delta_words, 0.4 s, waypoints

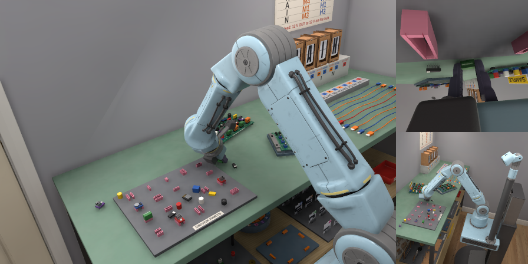R 36 562 854, 34 81 47, -81 0 58, 20. Base. Camera 577, -4 47 88, 100 8 0

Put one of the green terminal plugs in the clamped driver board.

R right 6 up 17 away 2 ccw 3 close 20 B500500500
